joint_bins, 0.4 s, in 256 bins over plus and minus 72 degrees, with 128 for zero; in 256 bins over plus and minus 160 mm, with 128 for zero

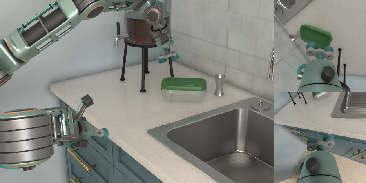R joints 101 3 71 114 14 29 111, 400 222 65, 24 85 -48, 96 -27 -1, 40. L joints 127 11 -69 73 -60 -28 93, 552 630 166, 25 20 -95, -96 -6 -26, 40. Torso joints 645. Camera 771 -836 639, -21 90 -37, 98 22 -2

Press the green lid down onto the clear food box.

128 128 128 128 128 128 128 255 129 126 127 131 128 130 127 255 128
